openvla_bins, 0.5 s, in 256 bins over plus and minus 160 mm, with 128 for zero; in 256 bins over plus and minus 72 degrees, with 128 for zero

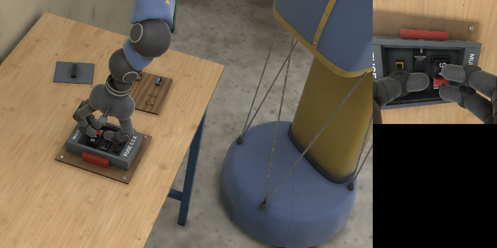R -218 25 1579, -32 60 74, -90 -44 -3, 14, tips 0 -19 159, 15 18 160, -15 17 160. Base. Camera 1243, 10 -68 -73

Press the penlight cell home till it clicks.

127 133 134 129 128 129 24 128 128 128 128 128 128 128 128 128 128 128 128
